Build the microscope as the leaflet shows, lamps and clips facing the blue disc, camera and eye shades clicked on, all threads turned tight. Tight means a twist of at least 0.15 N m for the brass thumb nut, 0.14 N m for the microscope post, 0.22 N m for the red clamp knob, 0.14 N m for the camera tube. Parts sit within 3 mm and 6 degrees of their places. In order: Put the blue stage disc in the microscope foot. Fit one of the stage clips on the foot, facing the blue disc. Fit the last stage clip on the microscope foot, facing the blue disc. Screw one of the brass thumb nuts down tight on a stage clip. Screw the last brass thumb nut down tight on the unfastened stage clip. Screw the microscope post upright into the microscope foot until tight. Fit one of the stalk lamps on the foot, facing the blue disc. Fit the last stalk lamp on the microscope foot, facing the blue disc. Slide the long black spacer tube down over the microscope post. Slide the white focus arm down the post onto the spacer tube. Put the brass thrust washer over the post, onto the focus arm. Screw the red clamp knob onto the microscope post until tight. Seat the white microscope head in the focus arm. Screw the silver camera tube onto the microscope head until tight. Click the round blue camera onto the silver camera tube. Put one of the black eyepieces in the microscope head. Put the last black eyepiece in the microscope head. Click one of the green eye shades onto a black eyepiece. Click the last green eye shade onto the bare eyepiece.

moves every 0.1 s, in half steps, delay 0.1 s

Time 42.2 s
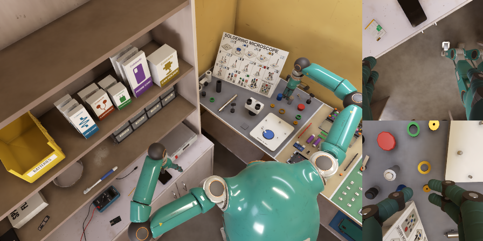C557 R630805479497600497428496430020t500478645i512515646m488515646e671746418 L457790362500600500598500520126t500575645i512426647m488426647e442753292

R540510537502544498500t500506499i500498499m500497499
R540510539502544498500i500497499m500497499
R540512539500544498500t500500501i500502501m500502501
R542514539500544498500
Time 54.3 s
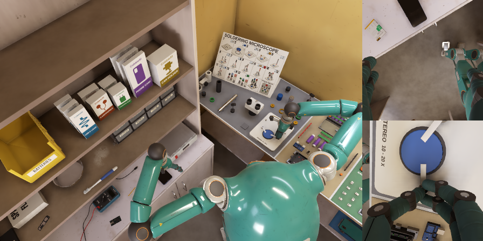C557 R610831427494600493549509587000t500495643i512508647m488503645e683754410 L457790362500600500598500520126t500575645i512426647m488426647e442753292

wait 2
Ri500480490
Rt500508496i500489495m500494497
Rt500501500i500499500m500499500
Rt500499500i500501500m500501500
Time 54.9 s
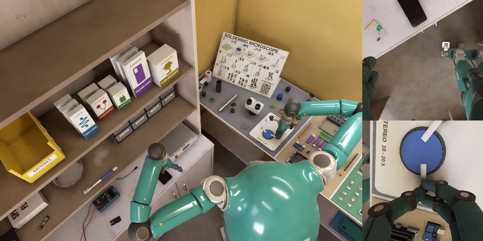C557 R610831427494600493549509587000t500495643i512508647m488503645e683754410 L457790362500600500598500520126t500575645i512426647m488426647e442753292

Rt500498500i500503500m500503500
Rt500497500i500504500m500504500
Rt500492500i500508499m500510500
Rt500489501m500510501
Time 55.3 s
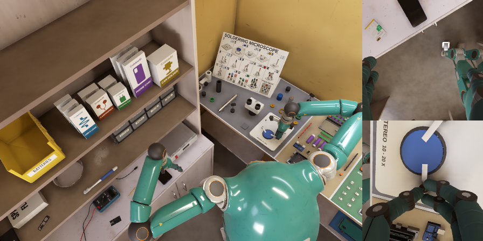C557 R610831427494600493549509587000t500492644i512510647m488505645e683754410 L457790362500600500598500520126t500575645i512426647m488426647e442753292

Rt500492501m500508501
Rt500497501i500502500
hold
Rt500500501m500502501
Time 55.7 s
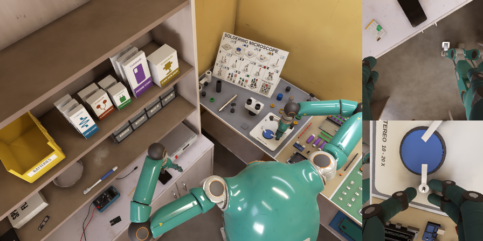C557 R610831427494600493549509587016t500483645i512517646m488516647e683754410 L457790362500600500598500520126t500575645i512426647m488426647e442753292

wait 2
R500498500
R500492500
R500482500
R500468500
R500454500
